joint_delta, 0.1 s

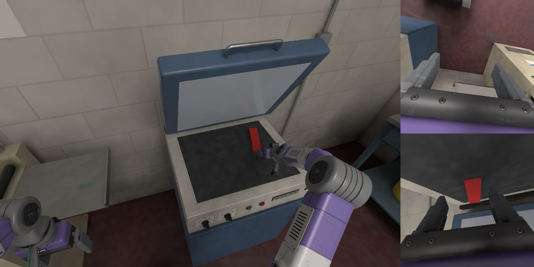R joints 42 34 6 91 8 2 -39, 554 -523 83, 66 -20 -72, 27 96 -2, 74. L joints -10 -9 -13 125 -24 65 8, 298 269 228, 0 0 -100, 0 100 0, 94. Torso joints 213. Camera 49 -24 812, 69 -21 -69, -29 -96 0

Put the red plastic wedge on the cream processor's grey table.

R498548526446502454506500 L506486493506495503487500
